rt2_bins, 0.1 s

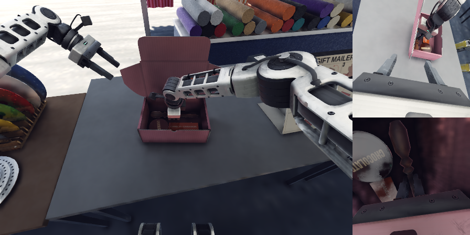R 546 8 24, 29 0 -96, 96 -1 30, 14. L 590 237 228, -2 -69 -73, -100 2 0, 73. Base. Head 0 50. Camera 118 0 517, 64 0 -77, 0 -100 0

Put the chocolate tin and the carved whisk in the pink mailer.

0 128 128 128 128 128 128 189 128 128 128 128 128 128 90 128 128 128 128 128
